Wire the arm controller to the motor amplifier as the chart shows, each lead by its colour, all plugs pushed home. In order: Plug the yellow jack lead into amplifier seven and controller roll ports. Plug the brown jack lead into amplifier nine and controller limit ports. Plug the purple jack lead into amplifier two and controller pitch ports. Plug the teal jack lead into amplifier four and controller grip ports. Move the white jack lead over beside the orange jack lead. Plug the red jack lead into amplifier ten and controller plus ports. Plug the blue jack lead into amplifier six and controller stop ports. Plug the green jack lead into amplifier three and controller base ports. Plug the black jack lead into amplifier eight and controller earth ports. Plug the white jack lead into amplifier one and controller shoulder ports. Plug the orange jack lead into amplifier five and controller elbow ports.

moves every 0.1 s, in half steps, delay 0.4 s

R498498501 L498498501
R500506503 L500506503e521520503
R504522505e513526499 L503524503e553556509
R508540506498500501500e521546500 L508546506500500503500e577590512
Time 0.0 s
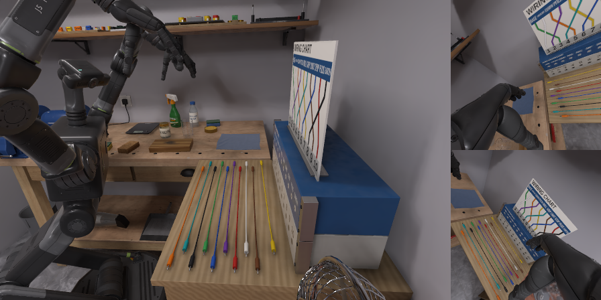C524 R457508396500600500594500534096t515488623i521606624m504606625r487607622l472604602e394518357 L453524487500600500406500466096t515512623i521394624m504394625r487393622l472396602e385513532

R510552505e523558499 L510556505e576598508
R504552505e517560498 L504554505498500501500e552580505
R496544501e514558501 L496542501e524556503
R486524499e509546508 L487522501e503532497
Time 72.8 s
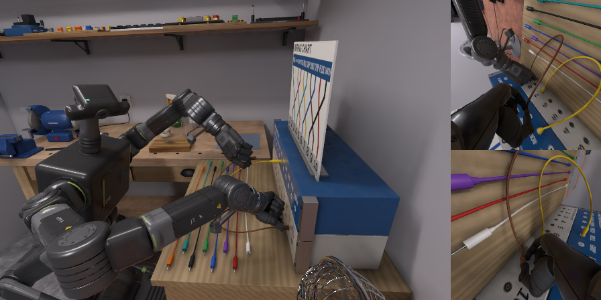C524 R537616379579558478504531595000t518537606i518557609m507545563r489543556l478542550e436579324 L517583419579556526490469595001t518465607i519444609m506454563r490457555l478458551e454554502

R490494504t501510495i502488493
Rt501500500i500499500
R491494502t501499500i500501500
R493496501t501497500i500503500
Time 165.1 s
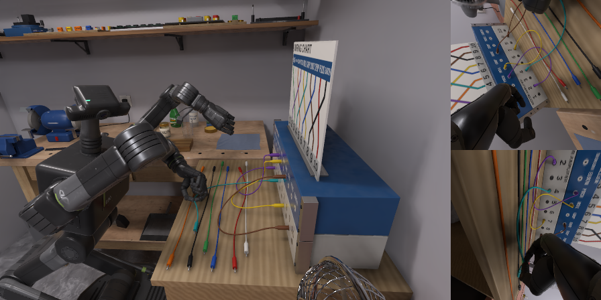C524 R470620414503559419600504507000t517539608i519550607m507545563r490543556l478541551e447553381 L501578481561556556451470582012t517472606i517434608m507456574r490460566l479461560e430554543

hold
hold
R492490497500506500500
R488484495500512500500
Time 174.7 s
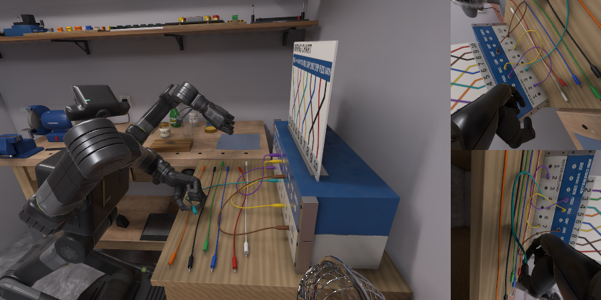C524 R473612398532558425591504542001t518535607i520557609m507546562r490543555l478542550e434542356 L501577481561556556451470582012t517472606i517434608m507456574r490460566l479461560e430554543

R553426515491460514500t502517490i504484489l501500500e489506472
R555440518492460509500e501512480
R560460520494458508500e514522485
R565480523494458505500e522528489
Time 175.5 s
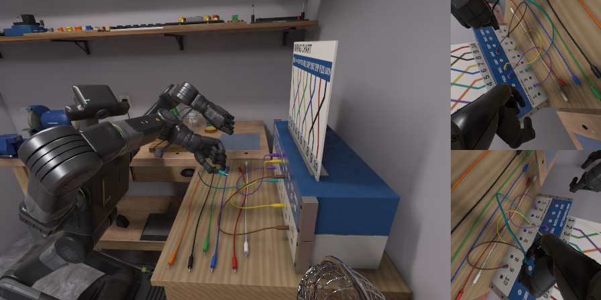C524 R495586406558557442555526580002t518535607i518557609m507546562r490543556l478542551e427542342 L501578481561556556451470582012t517472606i517434608m507456574r490460566l479461560e430554543

R568500523500460500500e538544507
R565506517503466500500e536544508
R562510510509476498500
R552518502516486497500
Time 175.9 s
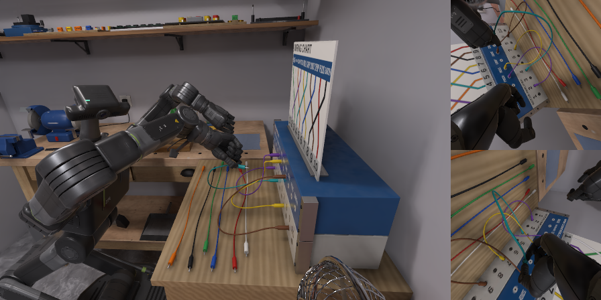C524 R510585412571557459529529591002t518535607i518557609m507546562r490543556l478542551e433549342 L501577481561556556451470582012t517472606i517434608m507456574r490460566l479461560e430554543

R546522498519494497500
R534518494517498498500t501515491i503485490
R520510496511500498500t501511494i503489493r499500499
R507502496t501508496i502492495
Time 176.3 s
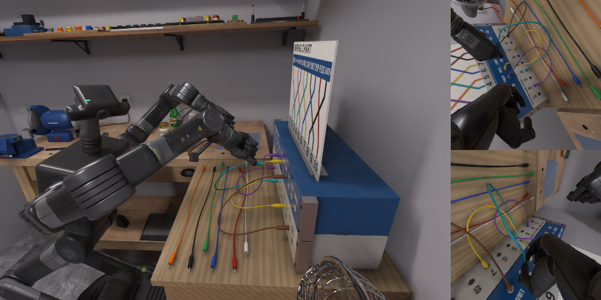C524 R524586417578558477508528596002t518535607i518557609m507546562r490543556l478542551e440557343 L501578481561556556451470582012t517472606i517434608m507456574r490460566l479461560e430554543

Ri499492495
R497498500502500499500i496492495
hold
hold
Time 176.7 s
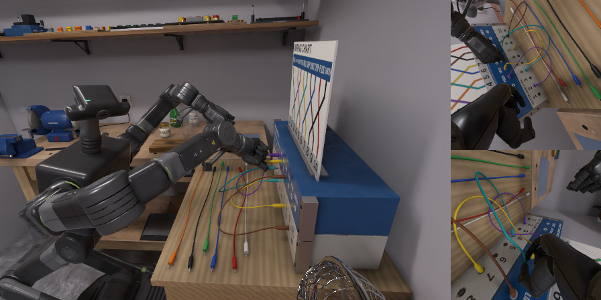C524 R532590417579560486505517598001t518535607i521556609m507546562r490543556l478542551e443564342 L501578481561556556451470582012t517472606i517434608m507456574r490460566l479461560e430554543

R499498498
hold
R502498499i501492496
R510498499500500503500
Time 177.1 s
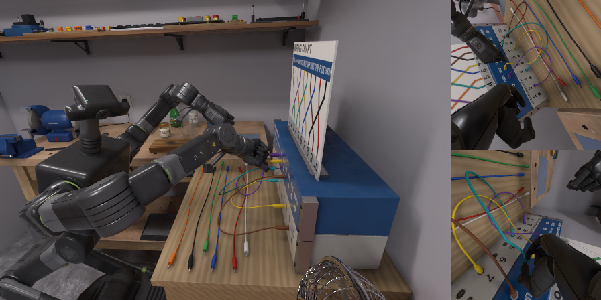C524 R532591417579559486505516599002t518535607i519556609m507546562r489543555l478542551e443565342 L501578481561556556451470582012t517472606i517434608m507456574r490460566l479461560e430554543

R514498501t501508496i501493496
R513498499t501507496
R509498498
R507496496
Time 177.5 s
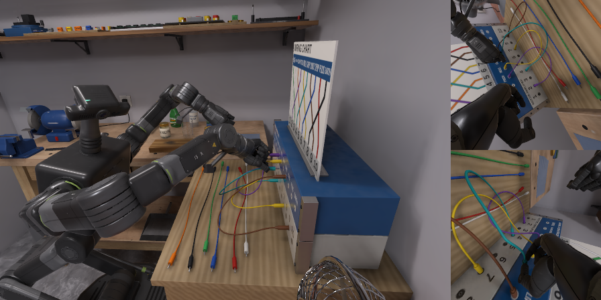C524 R532591417579559486505516599002t518535607i518556609m507546562r489543555l478542551e444565342 L501578481561556556451470582012t517472606i517434608m507456574r490460566l479461560e430554543

R504496499
hold
hold
hold
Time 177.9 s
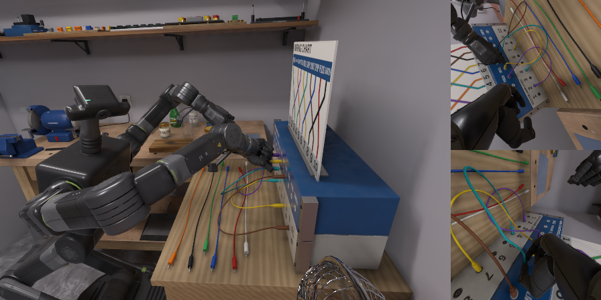C524 R535591417578560486505516599002t518534607i518556608m507546562r489543555l478542551e445566344 L501578481561556556451470582012t517472606i517434608m507456574r490460566l479461560e430554543

R500500497
R503500497
Rt501508496
R502498496t501509496i502492496m500500501
Rt501511495i502491495
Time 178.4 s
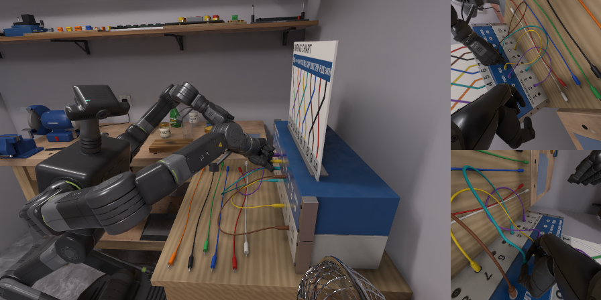C524 R536591417579560486505516599002t518534607i518556608m507546562r489543555l478542551e446566345 L501578481561556556451470582012t517472606i517434608m507456574r490460566l479461560e430554543

Rt501512494i502489494
Rt501513493i502488493
Rt501514492i502487492
Ri503487492
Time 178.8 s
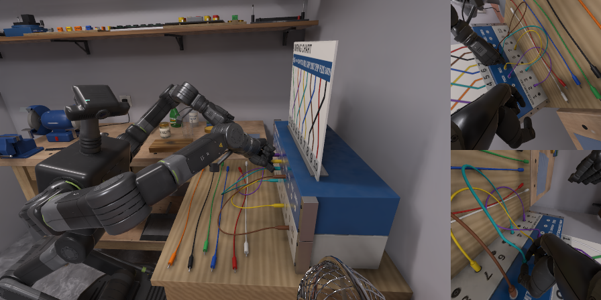C524 R536591417579560486505516599002t518534606i519556608m507546562r489543555l478542551e446566345 L501578481561556556451470582012t517472606i517434608m507456574r490460566l479461560e430554543

R503498497t502520488i504482488r500500501
R510498496t502521487i503480486
R512498495t503522486
R509498495
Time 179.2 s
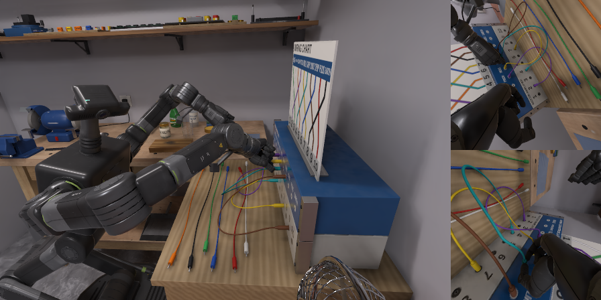C524 R536591417579560486505516599002t518535607i519556608m507546563r489543555l478542551e446566345 L501578481561556556451470582012t517472606i517434608m507456574r490460566l479461560e430554543

Rt502522486r500500499
hold
hold
R509500492
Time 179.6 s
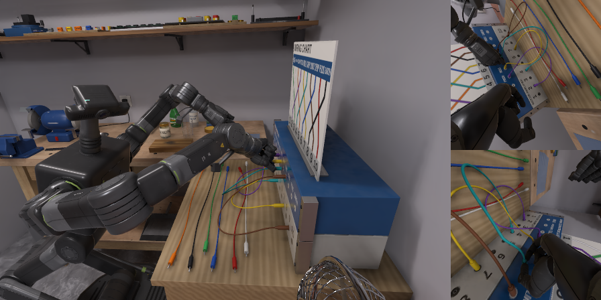C524 R537591417578560486505516599001t519535607i519556608m507546563r490543556l478542551e446567345 L501578481561556556451470582012t517472606i517434608m507456574r490460566l479461560e430554543

R513500491
hold
hold
hold
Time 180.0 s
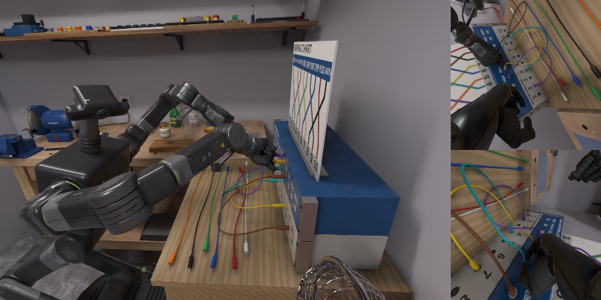C524 R537591417578561486505516599001t519535607i519557608m507546563r490543556l478542551e446567346 L501578481561556556451470582012t517472606i517434608m507456574r490460566l479461560e430554543

R512500490e503496503
R515500490
hold
hold
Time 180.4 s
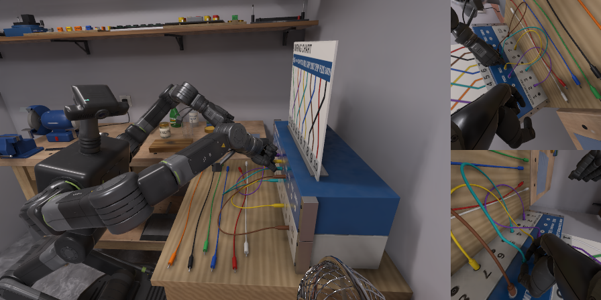C524 R538591416578561487505516599001t519535606i519557608m507546563r490543556l478542551e447567346 L501578481561556556451470582012t517472606i517434608m507456574r490460566l479461560e430554543

hold
R512500490
R515498490
hold
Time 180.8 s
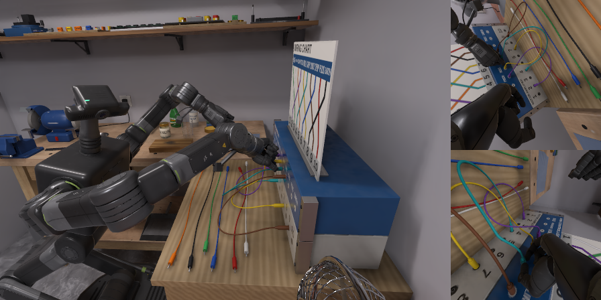C524 R539590416578561487505516599001t519536606i519557608m507546563r490543556l478542551e447567346 L501577481561556556451470582012t517472606i517434608m507456574r490460566l479461560e430554543

hold
hold
hold
R509498489
R511498491
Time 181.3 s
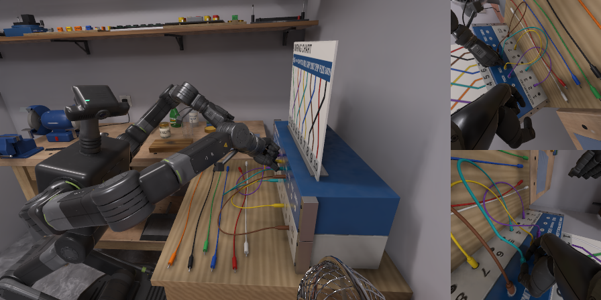C524 R540590416578561487505516599000t519536606i519557608m507546563r490543556l478542551e447567347 L501578481561556556451470582012t517472606i517434608m507456574r490460566l479461560e430554543

hold
hold
R506498492
R501498492
R496496495
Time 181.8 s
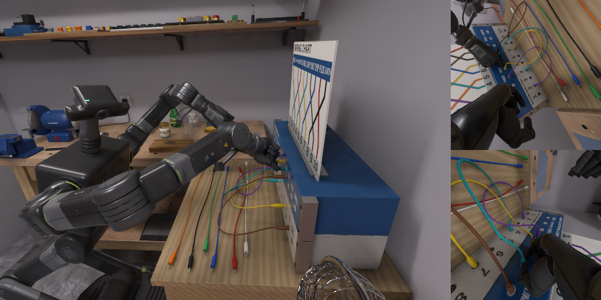C524 R540590416578561487505516599000t519536606i519557608m507546563r490543556l478542551e447567347 L501577481561556556451470582012t517472606i517434608m507456574r490460566l479461560e430554543

R492492499t501520487i505479485
R492492499
hold
hold
Rt501511494i503488493
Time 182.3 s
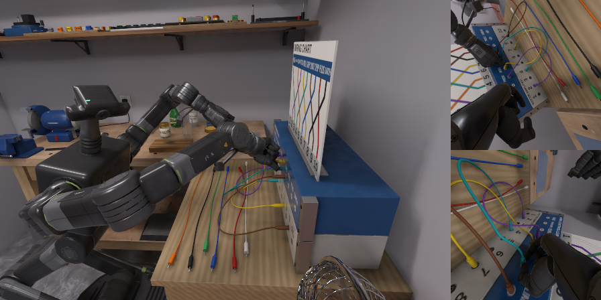C524 R540590416578561486505516599000t519536606i519557609m507546563r490543556l478542551e447567347 L502578481560556556451470582012t517472606i517434608m507456574r490460566l479461560e430554543

R492492499t501500500i500499500
Rt500499500i500501500
R492494499t500497500i499502499
R493496498t500496500i500503499
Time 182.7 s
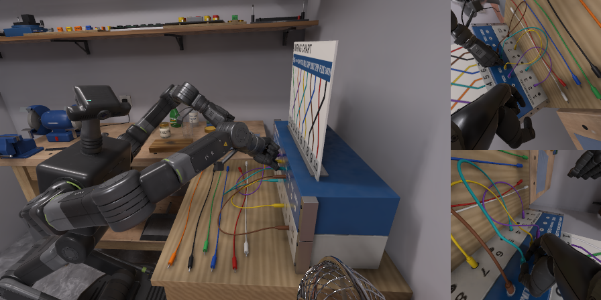C524 R539590416578560486505516599000t518536607i518557609m507546563r490543556l478542551e447566347 L502578481561556556451470582012t517472606i517434608m507456574r490460566l479461560e430554543

Rt500493500i499508499m500499504r500499502l500499501
R494494500t499493500i499508499m500499506r500498506l501498505
R489490499t499495500m500500506r500499505l500498504
R472478498499502498500t499498500m500500506r500499503l501498506
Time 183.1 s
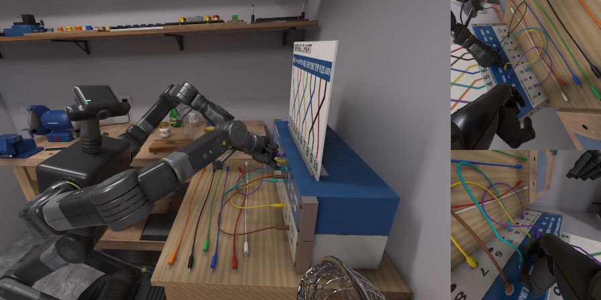C524 R538589416579560486505516599001t518536607i518557609m507546563r490543556l478542551e446566346 L501577481561556556451470582012t517472606i517434608m507456574r490460566l479461560e430554543

R452468494494504500500m500499505r500498504
R429462482487508501500m500499504l501500504e463452479
R414464471480514501500l500500502e453442477
R408468461476520500500r500500502e449442478 L497498500500498500500
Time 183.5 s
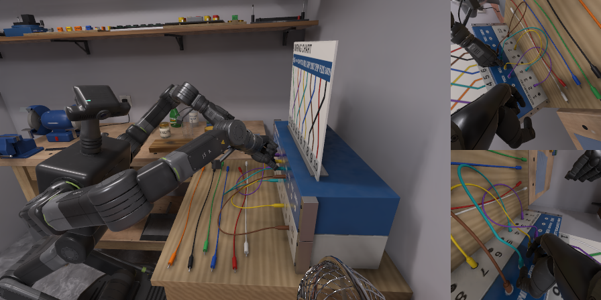C524 R538588416579560486505516599012t518528607i517566608m507545568r490541560l478540554e446565346 L501578481561556556451470582012t517472606i517434608m507456574r490460566l479461560e430554543

R414474456476524500500e450446485 L500498500499496498500
R432484453483528502500r500501501 L508502503499490498500
R454490453492534499500r500501501 L514500507497484497500
R473498454500538497500 L516502510497478497500
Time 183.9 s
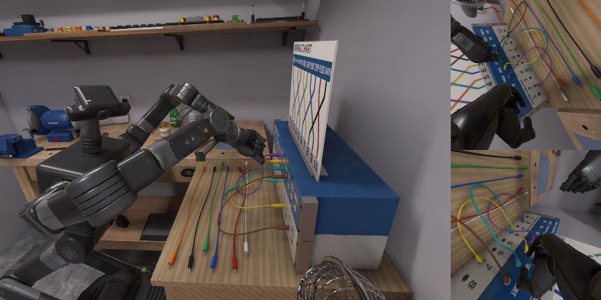C524 R525582413578559477511524597013t517528607i517566608m507544574r490539564l479539559e439557342 L501578481561556556451470582012t517472606i517434608m507456574r490460566l479461560e430554543

R485502455505542496500 L518504511496476495500
R489502454506542495500 L519504513496474495500
R490502455508542493500e488484505 L520504514496474495500
R490504455508540493500 L519502513496474495500
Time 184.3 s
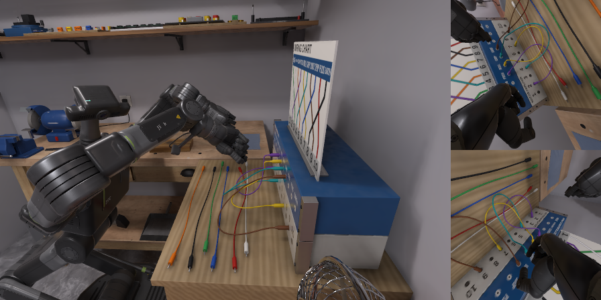C524 R512578403572554457528534590013t517528607i517566608m507544574r490540566l478539559e430548338 L503578482557556559446471579012t517472606i517434608m507456574r490460566l479461560e431554542

R490504455508540493500 L519502513495474494500
R490504455508542493500 L520504511496474495500
R490502455508542493500 L522504513498474494500
R490502455506540495500 L519502513498474494500e512490477
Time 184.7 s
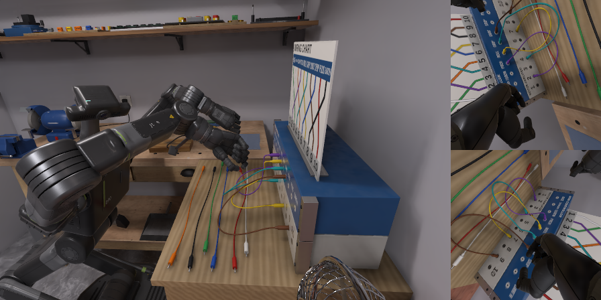C524 R509579393559554440553530579013t517528607i517566608m507544574r490540566l478539559e427545338 L506579485548557567432475569012t517472606i517434608m507456574r490460566l479461560e434553539

R492506454506540495500 L519504513496474495500
R494518457506542492500e505496512 L519516510495474494500
R501536462506542492500e514500517 L521536509496476493500
R509560468505540490500e528512520 L522562507496476490500
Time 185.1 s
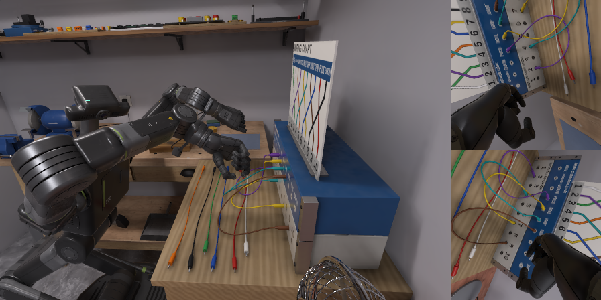C524 R507580384542556429575523562013t517528607i517566608m507544574r490540566l478539559e426544338 L511580488537557573420479556012t517472606i517434608m507456574r490460566l479461560e437552535

R516578476504540489500e539522524 L521578506495476488500
R517588480502538487500e548530530 L520590501495476488500
R517582483502536487500 L518582500497478487500
R511564485502526490500 L513564499498482491500
